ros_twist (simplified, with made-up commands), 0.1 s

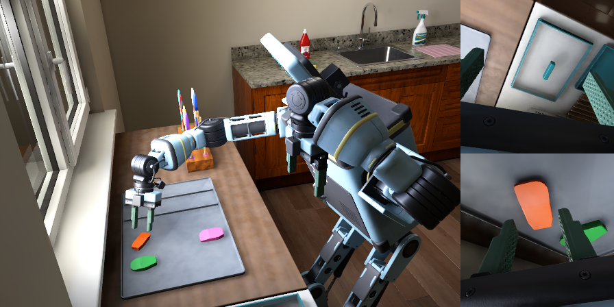R 705 -205 58, 26 30 -92, -76 65 0, 46. L 353 238 385, 0 0 -100, 0 100 0, 110. Base. Camera 810 948 903, -32 -83 -47, -92 38 -6

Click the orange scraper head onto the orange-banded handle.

right_twist: {linear: {x: 0.023, y: 0.024, z: -0.044}, angular: {x: 0.00, y: 0.00, z: 0.00}}
right_gripper: {position: 0.046}
left_twist: {linear: {x: 0.000, y: 0.000, z: 0.000}, angular: {x: 0.00, y: 0.00, z: 0.00}}
left_gripper: {position: 0.110}
cmd_vel: {linear: {x: 0.000, y: 0.000}, angular: {z: 0.00}}
